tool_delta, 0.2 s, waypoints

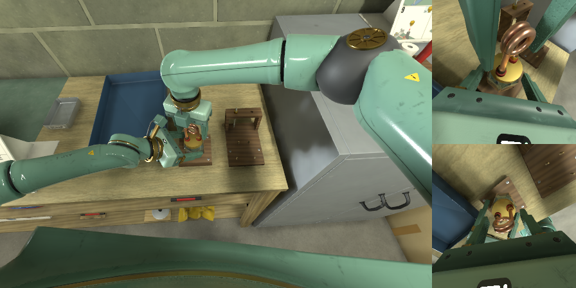R -70 454 325, -1 100 0, 95 0 -32, 66. L -80 517 318, 68 58 45, 56 0 -83, 80. Base. Camera 576, 0 85 53, 100 0 0

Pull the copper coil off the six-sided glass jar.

R500500503500500500500 L500500502500500500500 B500500500
